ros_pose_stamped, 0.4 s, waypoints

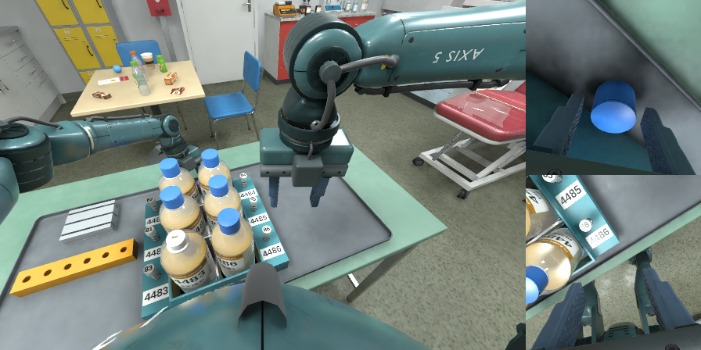R 322 -52 265, 0 0 -100, 1 -100 0, 56. L 559 220 32, -17 -21 -96, 78 -63 0, 56. Base. Head 0 45. Camera 111 0 530, 71 0 -71, 0 -100 0
right_pose: {position: {x: 0.3219, y: -0.0521, z: 0.2646}, orientation: {x: -1.000, y: -0.003, z: -0.001, w: 0.001}}
right_gripper: {position: 0.0559}
left_pose: {position: {x: 0.5585, y: 0.2199, z: 0.0322}, orientation: {x: 0.894, y: 0.426, z: -0.125, w: 0.060}}
left_gripper: {position: 0.0559}
base: {forward: 0.0000, left: 0.0000, turn_left: 0.000}
head: {pan: -0.001, tilt: 0.785}

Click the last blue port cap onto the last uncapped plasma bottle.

right_pose: {position: {x: 0.3218, y: -0.0521, z: 0.2645}, orientation: {x: -1.000, y: -0.003, z: -0.001, w: 0.001}}
left_pose: {position: {x: 0.5587, y: 0.2196, z: 0.0323}, orientation: {x: 0.894, y: 0.426, z: -0.124, w: 0.060}}
left_gripper: {position: 0.0167}
